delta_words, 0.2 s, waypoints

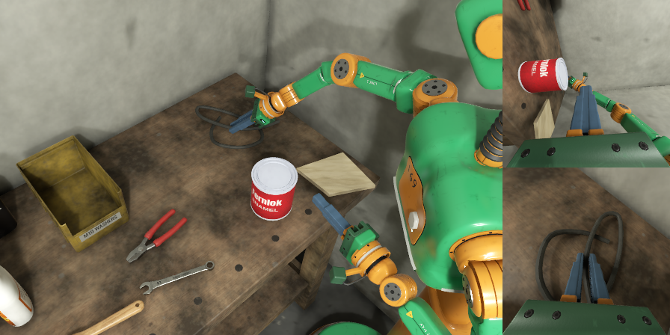R -23 883 900, -67 72 18, 15 -11 98, 10. L 163 709 511, -54 0 84, 0 -100 0, 0. Camera 905, 2 76 64, 100 -3 0

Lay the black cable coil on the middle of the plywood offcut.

R right 13 up 8 near 2 tipaway 0 close 10 L right 0 tipaway 0
